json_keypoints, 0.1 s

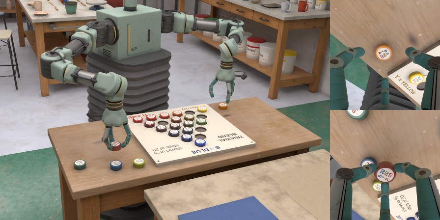R 489 -450 75, 1 -1 -100, -24 97 -1, 40, tips 0 -27 145, 24 14 146, -25 14 146. L 438 256 67, 0 0 -100, 87 -49 0, 91, tips 0 54 146, 46 -27 146, -46 -26 146. Base. Camera 1593 -1273 853, -65 63 -42, 69 73 4
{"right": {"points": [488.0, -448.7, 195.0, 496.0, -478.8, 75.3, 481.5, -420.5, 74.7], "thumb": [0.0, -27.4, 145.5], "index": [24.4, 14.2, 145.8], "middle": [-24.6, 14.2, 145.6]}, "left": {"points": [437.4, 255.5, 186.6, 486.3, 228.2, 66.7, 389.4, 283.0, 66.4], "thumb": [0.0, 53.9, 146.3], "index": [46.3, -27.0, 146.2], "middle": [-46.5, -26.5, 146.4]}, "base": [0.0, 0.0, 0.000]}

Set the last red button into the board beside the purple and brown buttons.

{"right": {"points": [463.9, -367.2, 196.9, 474.7, -387.0, 76.9, 453.6, -346.8, 76.9], "thumb": [0.0, -14.9, 140.8], "index": [9.1, 5.7, 139.5], "middle": [-9.3, 5.7, 139.3]}, "left": {"points": [437.5, 255.2, 186.6, 486.6, 227.9, 66.7, 389.3, 283.0, 66.5], "thumb": [0.0, 53.6, 146.1], "index": [46.6, -26.5, 146.0], "middle": [-46.7, -26.3, 146.3]}, "base": [0.1, 0.1, 0.000]}
